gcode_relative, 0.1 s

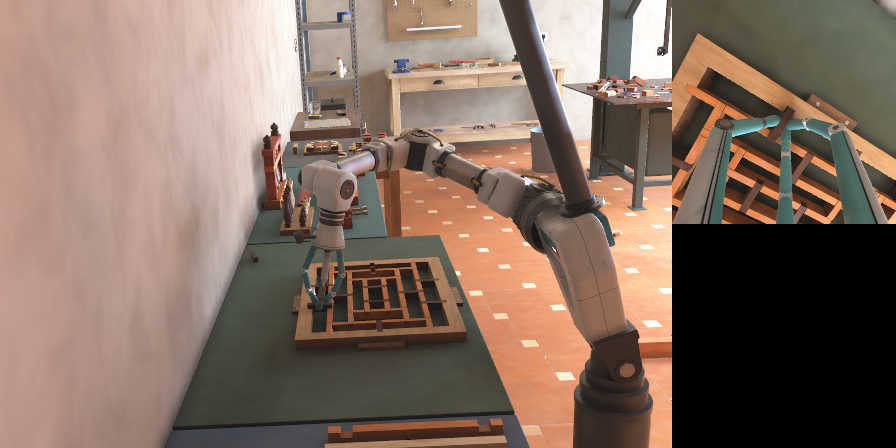R 650 -171 34, 20 5 -98, 5 -100 -4, 6, tips 0 -12 199, 3 7 197, -5 7 198. Base. Camera 548 1380 710, 3 -96 -29, -100 -1 -6

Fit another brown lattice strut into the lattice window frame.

G91 G1 X-0.5 Y1.6 Z-0.4 A0.1 B0.0 C0.3 S22.7
